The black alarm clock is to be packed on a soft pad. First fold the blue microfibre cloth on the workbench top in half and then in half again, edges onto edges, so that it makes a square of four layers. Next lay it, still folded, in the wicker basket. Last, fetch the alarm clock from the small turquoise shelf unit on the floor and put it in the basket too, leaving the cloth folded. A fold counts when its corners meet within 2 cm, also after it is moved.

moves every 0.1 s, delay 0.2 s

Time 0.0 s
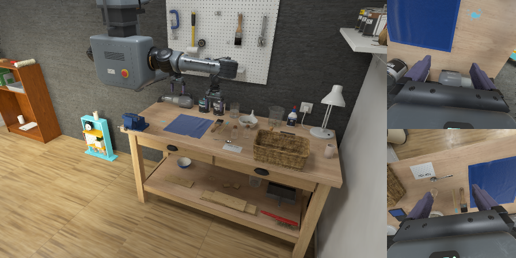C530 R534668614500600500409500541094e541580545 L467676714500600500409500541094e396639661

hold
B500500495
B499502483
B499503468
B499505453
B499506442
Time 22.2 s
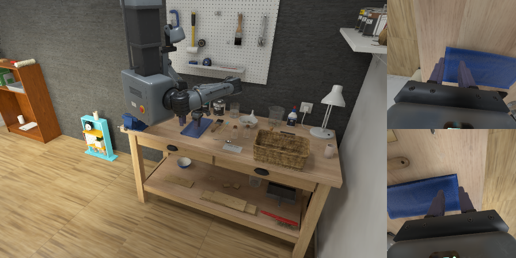C530 R506711629495600502458500409034e557614580 L480712641505600498542500591034e444615702

hold
R500504500 L500503500
R500520500 L501519501
R501535500 L501536501500499500500
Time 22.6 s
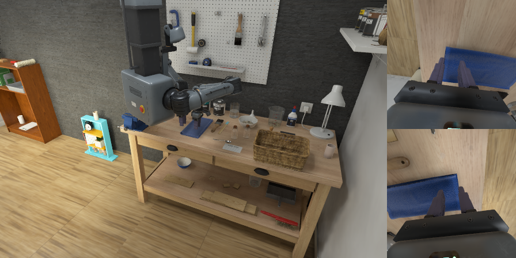C530 R506712629495600502458500409034e557614580 L480712641505600498542500591034e444615702

R501536500 L501536501
R501528500 L501528501
R501521501 L501521501
R500516500500499500492 L500516500500500500492
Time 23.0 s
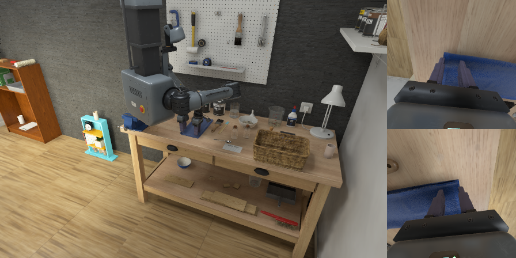C530 R506725629495600502458500409034e556622581 L480725641504600498541500591034e446624702

R500509500 L500509500
R500503500500500500490 L500502500500500500490
hold
L499503500
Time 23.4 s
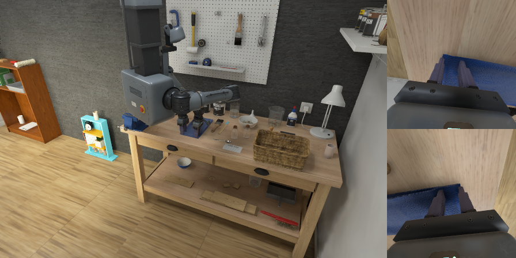C530 R506730629495600502459500409034e556627582 L480730641504600498541500591034e446629701

R499502498500500500490
R499502498500500500490 L499502500
R499502498499500500492
R499502498499500500492 L499502499500500500490
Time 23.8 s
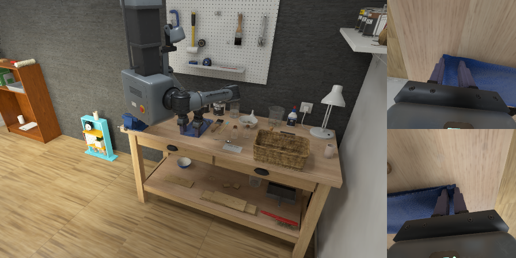C530 R506730630496600503459501409016e556627582 L480730642505600498541500591026e446629701

R500502498500500500492 L499502499500500500490
L499502499499500500492
L499502499499500501492
R499502498499500500495 L498502499500500501495
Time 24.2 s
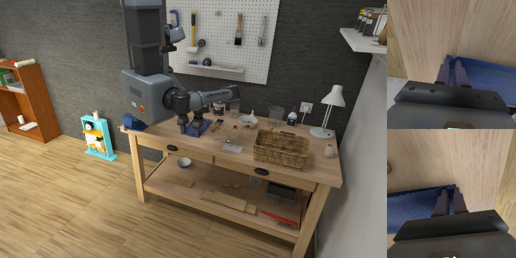C530 R506730630496600503459501409010e556627582 L480730642505600498541500591009e446629701

R499502498499500500495 L498502499500500500495
L498502499500500500495e502497499
Re499498501 Le502497500
hold
